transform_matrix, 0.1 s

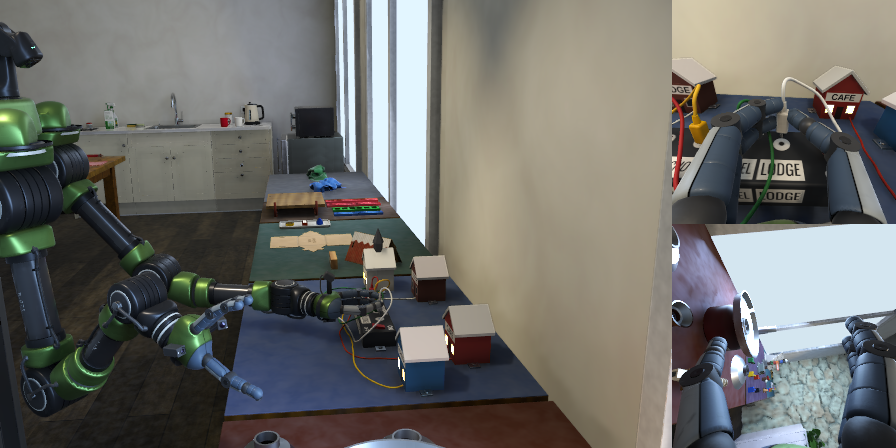R 456 -595 222, 70 -70 12, -8 8 99, 126, tips 0 -75 146, 12 74 147, -12 74 147. L 823 -131 85, 98 -19 2, -19 -98 -4, 5, tips 0 11 145, 12 -9 146, -12 -13 147. Camera 369 -1472 622, 25 94 -23, 96 -26 -2
right matrix: 0.706 -0.084 0.703 0.456 0.708 0.081 -0.702 -0.595 0.002 0.993 0.117 0.222; gripper: 0.126; thumb: 0.000 -0.075 0.146; index: 0.012 0.074 0.147; middle: -0.012 0.074 0.147
left matrix: -0.025 -0.188 0.982 0.823 -0.039 -0.981 -0.188 -0.131 0.999 -0.043 0.017 0.085; gripper: 0.005; thumb: 0.000 0.011 0.145; index: 0.012 -0.009 0.146; middle: -0.012 -0.013 0.147

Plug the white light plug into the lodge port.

right matrix: 0.706 -0.084 0.703 0.456 0.708 0.082 -0.702 -0.595 0.002 0.993 0.118 0.222
left matrix: -0.027 -0.187 0.982 0.822 -0.032 -0.982 -0.188 -0.131 0.999 -0.036 0.020 0.079; gripper: 0.000; thumb: 0.000 -0.010 0.133; index: 0.012 0.007 0.138; middle: -0.012 0.006 0.139
